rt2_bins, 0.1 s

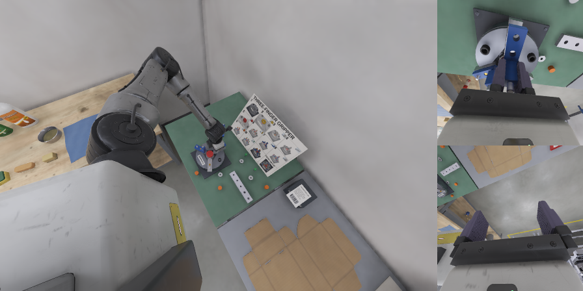R 318 -408 697, 0 0 -100, 0 -100 0, 94. L 280 376 155, 0 0 -100, 18 -98 0, 19. Base. Head 70 66. Camera 180 56 918, 14 38 -91, 94 -34 0

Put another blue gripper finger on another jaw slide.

0 128 128 128 128 128 128 0 127 128 125 127 126 128 235 128 128 128 128 128
